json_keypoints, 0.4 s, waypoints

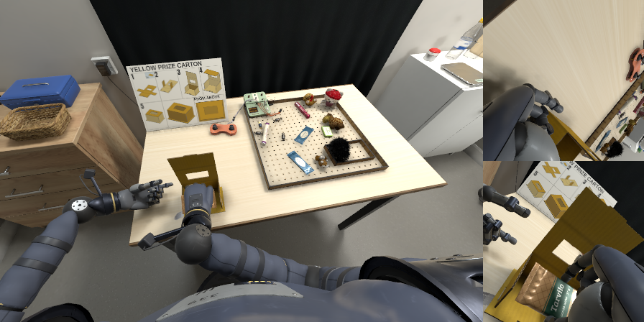R 370 97 852, 31 2 -95, 95 6 31, 33, tips 15 13 125, 15 76 125, 6 45 63, -10 42 56, -22 41 51. L 453 213 839, 21 -97 13, -38 4 92, 53, tips 15 -1 124, 15 -93 126, 7 -44 74, -10 -40 66, -21 -39 59. Head -7 54. Camera 122 -9 1391, 58 -7 -81, -13 -99 0
{"right": {"points": [332.7, 94.2, 966.3, 345.4, 95.4, 844.1, 395.2, 98.3, 860.6], "thumb": [15.1, 13.0, 124.6], "index": [14.9, 76.4, 125.4], "middle": [6.2, 44.6, 63.2], "ring": [-10.4, 41.8, 56.1], "little": [-21.8, 41.4, 51.4]}, "left": {"points": [428.3, 329.7, 824.1, 438.9, 214.6, 872.7, 467.0, 211.8, 805.5], "thumb": [15.3, -0.8, 124.2], "index": [15.4, -93.4, 125.6], "middle": [6.6, -44.0, 74.5], "ring": [-9.7, -39.9, 65.9], "little": [-21.3, -39.4, 59.1]}, "head": [-0.128, 0.949]}

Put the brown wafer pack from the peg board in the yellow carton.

{"right": {"points": [361.1, 95.7, 943.8, 366.4, 96.6, 822.5, 403.1, 98.8, 829.9], "thumb": [16.0, 26.0, 123.4], "index": [16.1, 65.2, 123.6], "middle": [6.2, 44.6, 63.1], "ring": [-10.6, 42.0, 55.7], "little": [-21.4, 41.4, 51.4]}, "left": {"points": [428.3, 329.7, 824.2, 439.0, 214.6, 872.7, 466.9, 211.8, 805.6], "thumb": [15.2, -0.5, 124.6], "middle": [6.6, -44.0, 73.7], "ring": [-9.8, -39.9, 65.7], "little": [-21.2, -39.5, 59.1]}}
